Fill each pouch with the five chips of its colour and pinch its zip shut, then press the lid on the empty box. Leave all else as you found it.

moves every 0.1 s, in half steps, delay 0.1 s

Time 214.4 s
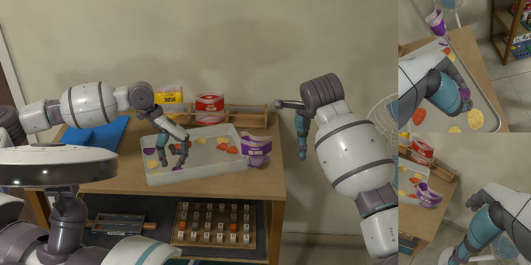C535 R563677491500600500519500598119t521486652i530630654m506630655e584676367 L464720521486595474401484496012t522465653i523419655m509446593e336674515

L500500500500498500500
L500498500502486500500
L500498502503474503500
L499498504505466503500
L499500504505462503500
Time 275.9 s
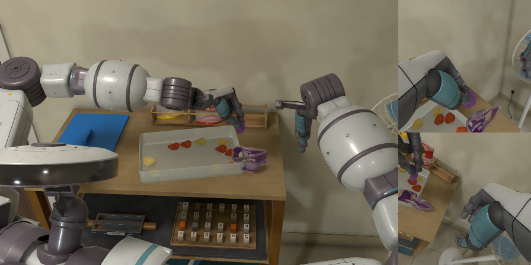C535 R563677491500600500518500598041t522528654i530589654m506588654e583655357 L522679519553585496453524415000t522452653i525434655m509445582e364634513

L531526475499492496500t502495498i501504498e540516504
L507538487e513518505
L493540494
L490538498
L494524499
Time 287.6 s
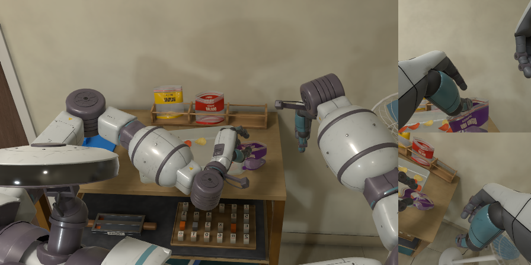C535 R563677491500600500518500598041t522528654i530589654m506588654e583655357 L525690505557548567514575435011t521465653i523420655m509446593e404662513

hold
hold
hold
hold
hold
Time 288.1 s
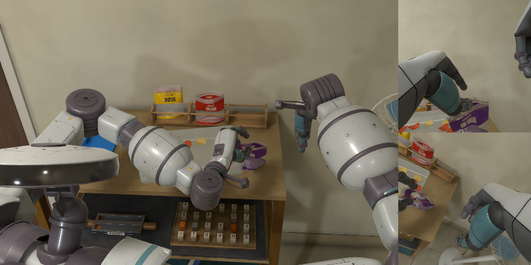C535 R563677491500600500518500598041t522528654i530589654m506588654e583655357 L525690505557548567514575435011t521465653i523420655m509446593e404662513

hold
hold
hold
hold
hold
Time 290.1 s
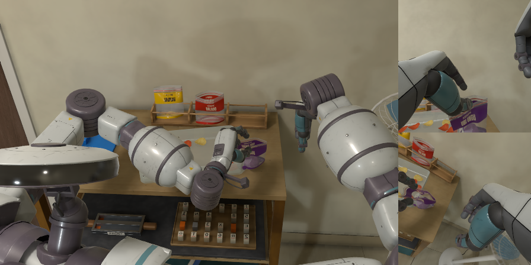C535 R563677491500600500518500598041t522528654i530589654m506588654e583655357 L525690505557548567514575435011t521465653i523420655m509446593e404662513

hold
hold
hold
hold
hold
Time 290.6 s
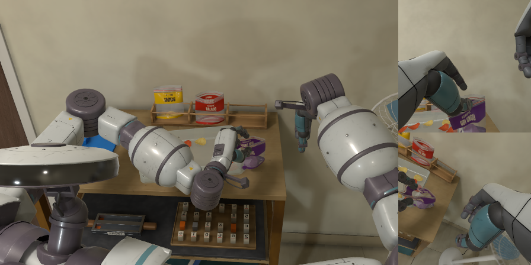C535 R563677491500600500518500598041t522528654i530589654m506588654e583655357 L525690505557548567514575435011t521465653i523420655m509446593e404662513

hold
hold
hold
hold
hold
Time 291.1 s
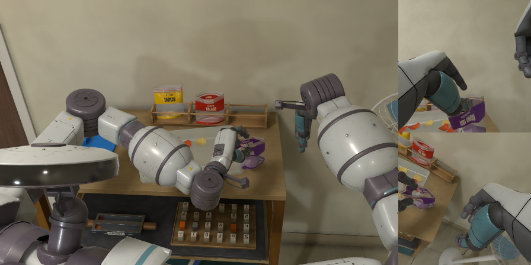C535 R563677491500600500518500598041t522528654i530589654m506588654e583655357 L525690505557548567514575435011t521465653i523420655m509446593e404662513

hold
hold
hold
hold
hold
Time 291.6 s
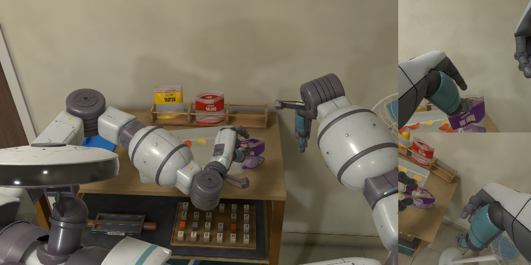C535 R563677491500600500518500598041t522528654i530589654m506588654e583655357 L525690505557548567514575435011t521465653i523420655m509446593e404662513

hold
hold
hold
R530480489 L503486503491498510500t500502500i499498500
R560462475 L509474506484496523500t500505500i499495500
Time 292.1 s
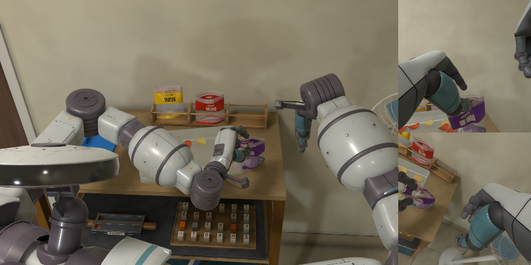C535 R563677491500600500518500598041t522528654i530589654m506588654e583655357 L525690506557549566513574434012t521465653i523420655m509446593e404662513

R576450465 L513468507481496528500e503464495
R581448462e497494477 L515474506481496528500e508464492
R574452469 L517482508479496528500e510470492
R560460475 L516488512479496528500
R534480486 L518498513481496528500
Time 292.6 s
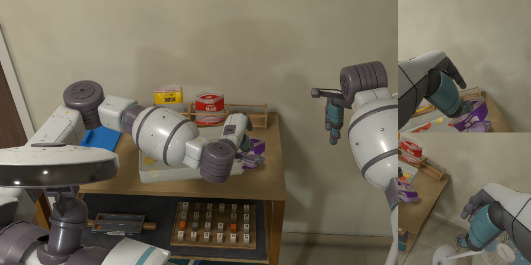C535 R583664483500600501518500598041t522528654i530589654m506588654e583654351 L528685507539572557499562422019t521469654i523415655m509446593e406654511

R513494497 L521500513481496528500
L523500514481496528500
L525502516481496528500e533484483
L523502514481496526500e538482480
L522500512482496522500
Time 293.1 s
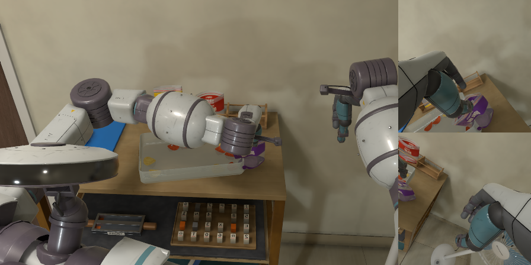C535 R586662482500600500518500598041t522528654i530589654m506588654e583654351 L533686511515589543488545412019t521469654i522415655m509446593e413651508

L513500507490498514500
R500498500 L505500503497500505500
hold
hold
hold
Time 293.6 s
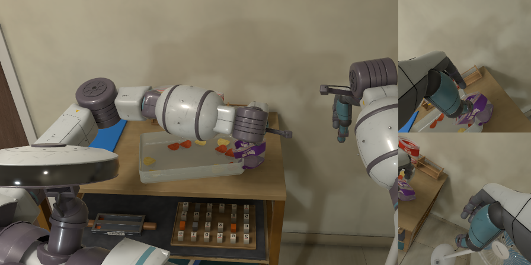C535 R586662482500600500518500598041t522528654i530589654m506588654e583654351 L535686512506593537485538409019t521469654i522415655m509446593e418649505

hold
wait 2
L502512507502502499500
L507526512504506499500
L511534515
L509532514502504500500
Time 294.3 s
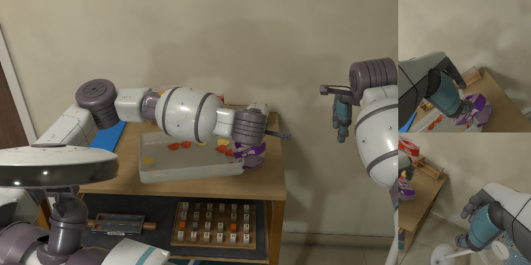C535 R586662481500600500518500598041t522528654i530589654m506588654e583654351 L536689513507592539484539410019t521469654i522415655m509446593e418651506

L505530514e497512503
L502528511e495506503
L501516506e502506500
L501506502
hold
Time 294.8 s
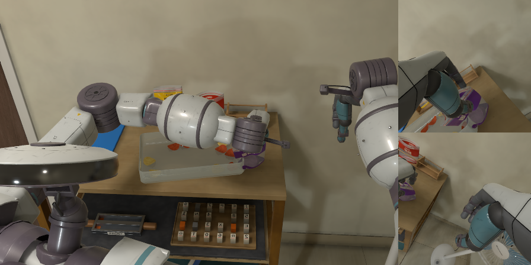C535 R586662481500600500518500598041t522528654i530589654m506588654e583654351 L537696516508592539482540410019t521469654i522415655m509446593e418654506

hold
hold
hold
hold
Lt500494500i500503500
Lt500493500i500505500
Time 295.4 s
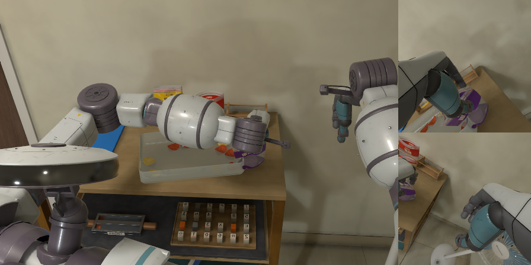C535 R586662481500600500518500598041t522528654i530589654m506588654e583654351 L537696516508592539482540410019t521469654i522415655m509446593e418654506

Lt500493500
Lt500494500i500505500
Lt500495500i501505500
Lt500495500i501505500
Lt500495500i501505500
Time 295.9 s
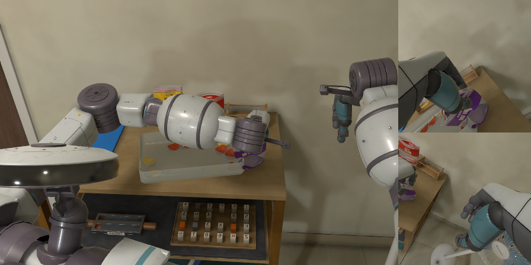C535 R586662481500600500518500598041t522528654i530589654m506588654e583654351 L537696516508592539482540410006t521460654i523422655m509446593e418654506

Lt500495500i500505500
Lt500495500i500505500
Lt500495500i501505500
Lt500495500i501505500
Lt500494500i501505500
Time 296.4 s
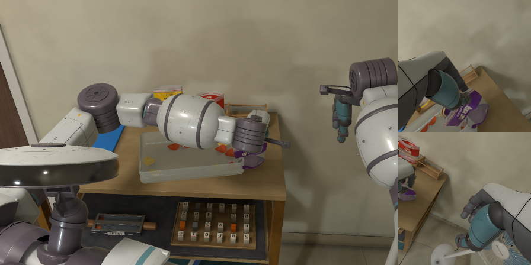C535 R586662481500600500518500598041t522528654i530589654m506588654e583654351 L537696516508592539482540410000t522453654i524429655m509446593e418654506

Lt500493499i501506499
Lt500492499i501507499
Lt500493497
Lt501489496i501511497m500500497
Lt502485495i502515495m500501496
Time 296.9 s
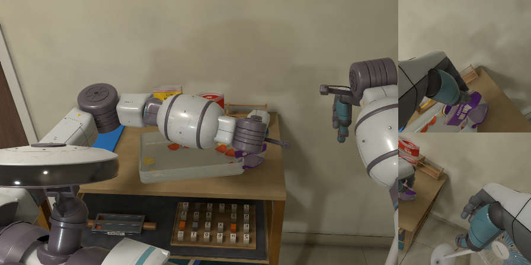C535 R586662481500600500518500598041t522528654i530589654m506588654e583654351 L537696516508592539482540410000t521451655i525430656m509446593e418654506

Lt502485496m500501496
Lm500500496
Lm500500496
Lm500500496
Lm500500496
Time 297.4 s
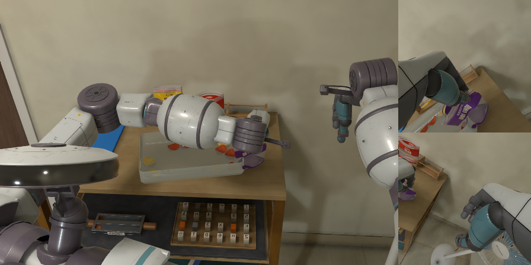C535 R586662481500600500518500598041t522528654i530589654m506588654e583654351 L537696516508592539482540410000t520450654i524431656m509446586e418654506

Lm500500496
Lm500500496
Lm500499497
Lm500499498
Lm500498498
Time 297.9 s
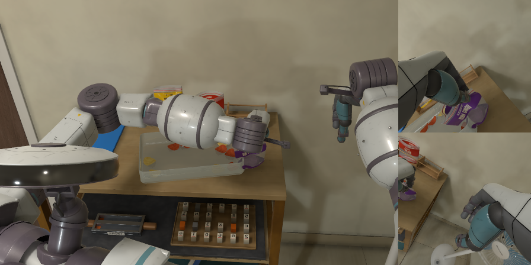C535 R586662481500600500518500598041t522528654i530589654m506588654e583654351 L537696516508592539482540410000t520450654i524431656m509446580e418654506

hold
hold
hold
hold
hold
hold
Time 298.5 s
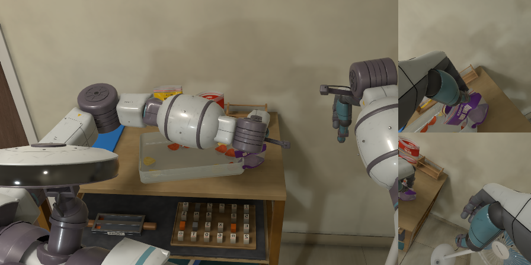C535 R586662481500600500518500598041t522528654i530589654m506588654e583654351 L537696516508592539482540410000t520450654i525431656m509444579e418654506

hold
hold
hold
hold
hold
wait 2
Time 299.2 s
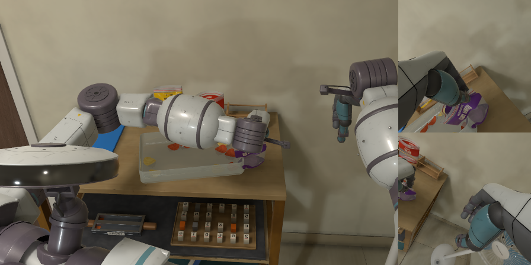C535 R586662481500600500518500598041t522528654i530589654m506588654e583654351 L537696516508592539482540410000t520450654i525431656m509444579e418654506

hold
hold
hold
hold
hold
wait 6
